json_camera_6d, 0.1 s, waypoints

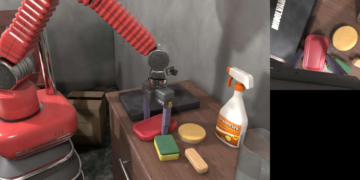R 79 131 934, -1 89 46, 57 38 -73, 97. Camera 1373, 0 -89 -46
{"arm": {"position": [0.079, 0.131, 0.934], "rotation": [0.824, -0.253, 0.507, 0.567, 0.383, -0.729], "gripper": 0.097}}

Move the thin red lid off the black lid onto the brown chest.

{"arm": {"position": [0.078, 0.137, 0.937], "rotation": [0.824, -0.255, 0.507, 0.567, 0.382, -0.730], "gripper": 0.094}}
